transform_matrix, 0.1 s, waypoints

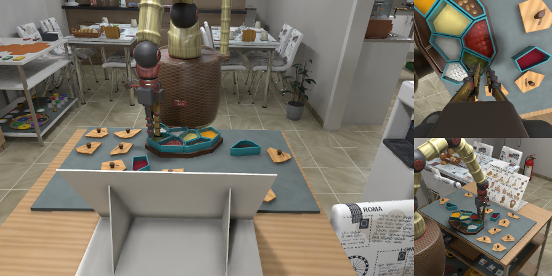R 551 -50 89, -2 0 -100, 98 -22 -1, 15. Base. Camera 1496 195 599, -87 -4 -48, -7 100 3
matrix: 0.219 0.976 -0.015 0.551 0.976 -0.219 0.000 -0.050 -0.004 -0.015 -1.000 0.089; gripper: 0.015
base: 0.000 0.000 0.000

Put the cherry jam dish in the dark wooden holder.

matrix: -0.058 0.998 -0.008 0.599 0.998 0.058 -0.007 -0.062 -0.006 -0.008 -1.000 0.089
base: 0.001 0.000 0.000
